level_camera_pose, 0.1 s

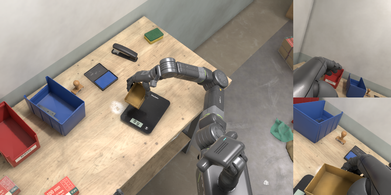R 58 1359 919, -10 97 -20, -89 0 46, 71, tips 15 2 125, 21 89 126, 3 88 125, -12 87 121, -27 85 109. L 46 1113 352, -8 40 91, 93 35 -8, 96, tips 15 12 123, 21 -106 124, 4 -106 125, -13 -107 122, -28 -104 102. Camera 1494, 6 83 55, 100 -7 0
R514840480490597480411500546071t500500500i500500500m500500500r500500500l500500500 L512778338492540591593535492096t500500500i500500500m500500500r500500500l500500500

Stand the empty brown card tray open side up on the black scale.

R521846480482592466412500547057t500508501i500497500m500496499r500499500
